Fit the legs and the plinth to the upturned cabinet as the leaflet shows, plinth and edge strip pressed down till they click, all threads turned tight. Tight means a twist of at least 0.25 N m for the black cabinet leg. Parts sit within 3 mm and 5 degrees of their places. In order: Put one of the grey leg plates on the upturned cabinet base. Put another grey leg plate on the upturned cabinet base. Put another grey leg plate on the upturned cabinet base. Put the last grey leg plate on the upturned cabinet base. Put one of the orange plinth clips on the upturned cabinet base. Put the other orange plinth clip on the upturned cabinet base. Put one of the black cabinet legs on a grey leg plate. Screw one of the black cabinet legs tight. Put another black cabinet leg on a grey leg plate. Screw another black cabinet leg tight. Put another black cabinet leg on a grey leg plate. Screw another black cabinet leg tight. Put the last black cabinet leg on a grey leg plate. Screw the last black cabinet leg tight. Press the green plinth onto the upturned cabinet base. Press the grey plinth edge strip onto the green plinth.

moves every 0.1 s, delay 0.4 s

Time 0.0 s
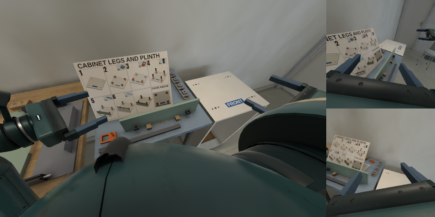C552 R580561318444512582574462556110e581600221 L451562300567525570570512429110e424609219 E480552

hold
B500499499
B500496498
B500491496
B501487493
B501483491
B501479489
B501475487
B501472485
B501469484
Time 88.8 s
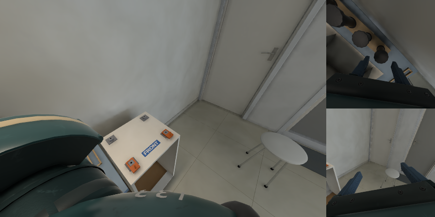C539 R620567217531512594589462475110e544605158 L325619311500600500519500598062e379533269 E533539

L499510500
L500503500
hold
hold
hold
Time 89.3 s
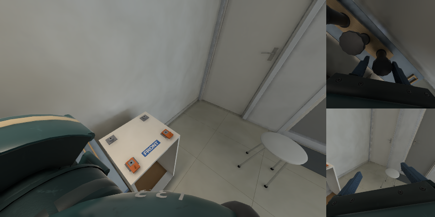C539 R620567217531512594589462475110e544605158 L325630311500600500519500598062e379541272 E533539

L500500500500500500460
L500500500500500500460
L500500500500500500460
L500500500500500500460
L500500500500500500490
L500500500500500500490
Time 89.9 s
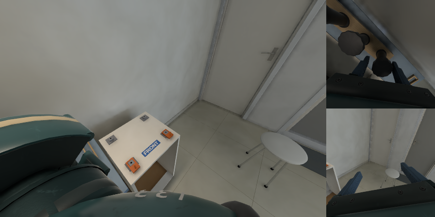C539 R620567217531512594589462475110e544605158 L325630311500600500519500598054e379541272 E533539

L500500500500500500490
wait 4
L500487500
L502474501e499484489
L512470504500503500500e500475486
L523474509500506500500
L536481516500508500500
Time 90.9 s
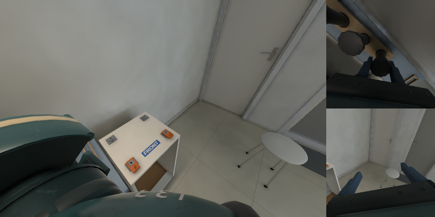C539 R620566217531512594589462475110e544605157 L325628311500600500519500598046e379539271 E533539

L544489522500510499500
L547495525500511499500
L548497526500511499500e503488505
L548499527500511500500e502494507
L547500527500511500500
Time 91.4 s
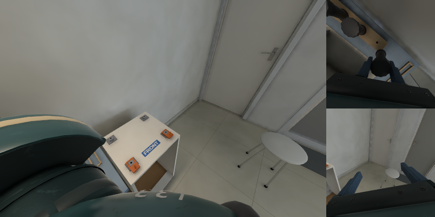C539 R620567217531512594589462475110e544605158 L339616318500600500530500595046e380525266 E533539

L547501528500511499500
L547502528500511499500
L547503529500511499500
L547503529500511500500e502509520
L546503528500511500500
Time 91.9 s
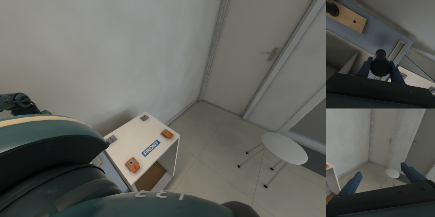C539 R620566217531512594589462475110e544605158 L365615332500600500550500587046e382520271 E533539

L546503528500511499500
L546503528500511499500
L547503529500511500500
L546504529500511500500
L546504529501511500500
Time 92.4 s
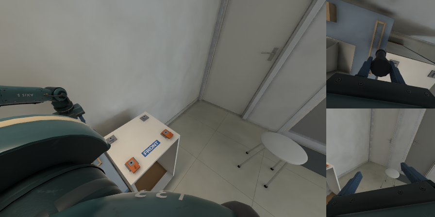C539 R620567217531512594589462475110e544605158 L390617348500600499567500575046e383525284 E533539

L545504529501511500500
L545504529500511499500
L546504530500511499500
L546504530500511500500
L544504529500512500500
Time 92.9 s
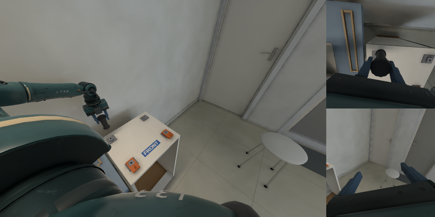C539 R620567217531512594589462475110e544605158 L414619364500600500581500559046e389536300 E533539

L545504529501512500500
L546505529501511500500e536518529
L545505529500511500500
L543504529500511500500
L541505526501510500500
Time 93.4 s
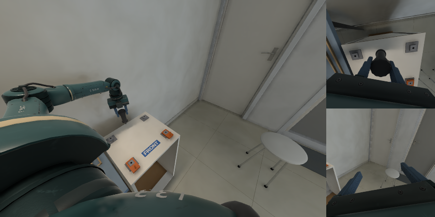C539 R620567217531512594589462475110e544605158 L439621381500600500592500540046e403551317 E533539

L532504521501508500500
L522502514501505500500
L511501507
L503500502500501500500
hold
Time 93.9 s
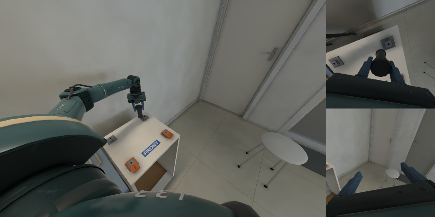C539 R620567217531512594589462475110e544605158 L461623396500600500598500522046e426557330 E533539

L500500500
hold
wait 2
L497500508
L495501516
L496504516
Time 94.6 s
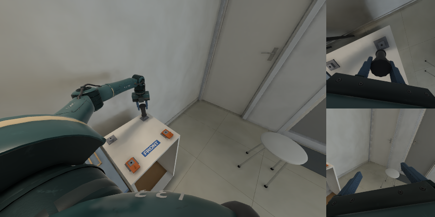C539 R620567217531512594589462475110e544605158 L463624398500600500598500520046e430558332 E533539

L498506511
L498505506
L499503502
L500504500
L500505500
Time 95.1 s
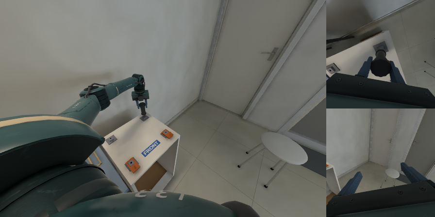C539 R620567217531512594589462475110e544605158 L462625404500600499598500520046e437558334 E533539

L500506500
L500506500
hold
hold
hold
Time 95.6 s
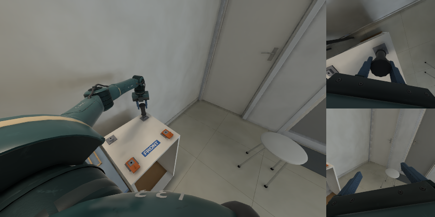C539 R620567217531512594589462475110e544605158 L461628404500600500598500519046e439559334 E533539

L500505500
L500510500
L500513499
L500511499
L499507500
L497506500500503500500
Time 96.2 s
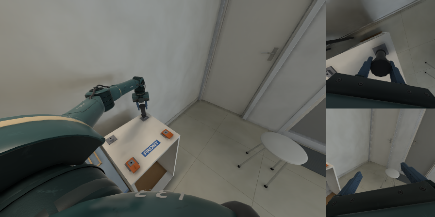C539 R620567217531512594589462475110e544605158 L461630404500600500598500519046e440560334 E533539

L497506500500521500500
L497506500501540500500
L497506500501550500500
L497506500501552500500
L498506500501551500500
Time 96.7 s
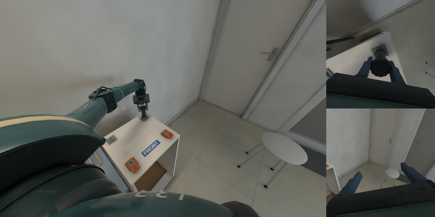C539 R620567217531512594589462475110e544605158 L462632405500600500599500514046e442561334 E533539

L498506500501552500500
L498506500501552500500
L498506500501551500500
L498506500501552500500
L498506500501552500500
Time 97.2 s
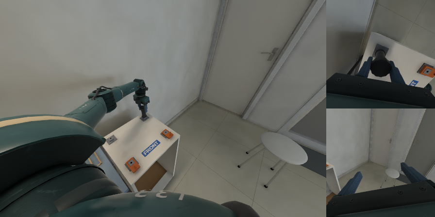C539 R620567217531512594589462475110e544605158 L462632405500600500572500430046e441561334 E533539

L498506500502552500500
L498506500502552500500
L498506500502552500500
L498506500502553500500
L498506499502553499500
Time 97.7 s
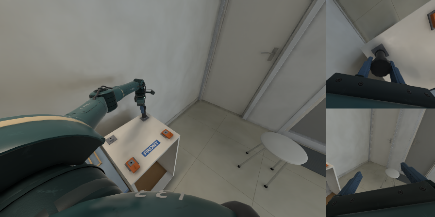C539 R620567217531512594589462475110e544605158 L462632405500600499485499401046e442561335 E533539

L498506499501552499500
L498505499501551499500
L498505499501548499500
L498505499501531499500
hold
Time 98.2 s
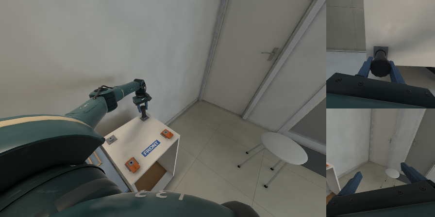C539 R620567217531512594589462475110e544605158 L462633405499600500410499456046e442560335 E533539

L498505499500502499500
hold
hold
L497506499500500499510
L497506499500500499508
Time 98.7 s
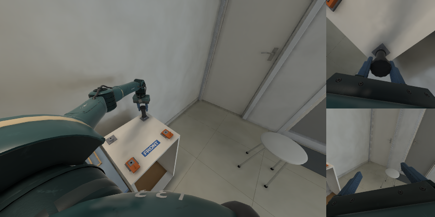C539 R620567217531512594589462475110e544605158 L462633405499600500401499510045e442560335 E533539

L498504499
L501499500
L500499500500497500500
L500500500499478500500
L501500500499457500500
L501500501499447500500
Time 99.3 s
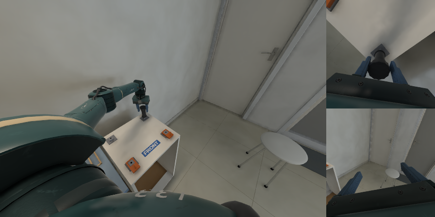C539 R620567217531512594589462475110e544605158 L461634404500600500401500510053e441561334 E533539

L500500500499445500500
L500500500499445500500
L500500500499445500500
L501501500499445500500
L500501500499445501500
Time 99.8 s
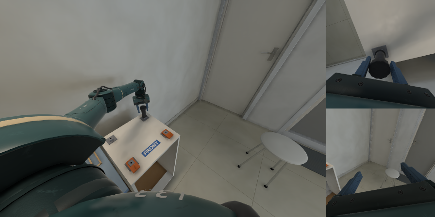C539 R620567217531512594589462475110e544605158 L462634404500600500414500450053e442561334 E533539

L500500500499445501500
L500500500500445500500
L500500500500445500500
L500500500499445500500
L501500500499445500500
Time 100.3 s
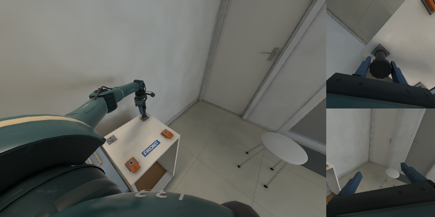C539 R620567217531512594589462475110e544605158 L462634404500600499499499400053e443561334 E533539

L500500500499446500500
L500500500499445500500
L500500500499444500500
L501501500499445500500
L500501500499445500500
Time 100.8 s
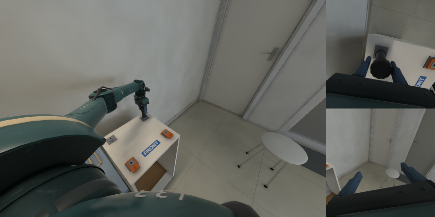C539 R620567217531512594589462475110e544605158 L462634404500600500585500447053e442561334 E533539

L500500500499446500500
L500500500499445501500
L500500500499445501500
L501500500499445500500
L500500500499445500500
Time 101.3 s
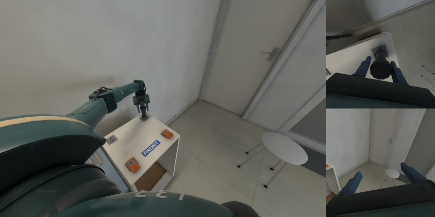C539 R620567217531512594589462475110e544605158 L462634404501600500589499546053e442562334 E533539

L500500500499445500500
L500500500499445500500
L500500500499445500500
L500500500499445500500
L500500500499449500500
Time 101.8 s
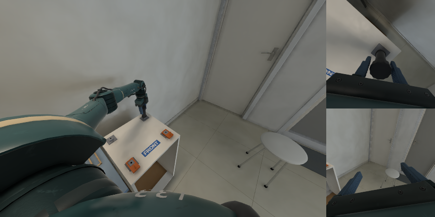C539 R620567217531512594589462475110e544605158 L462634405500600500507500600053e442562334 E533539

L500500500499468500500
hold
hold
L500500500500500500488
hold
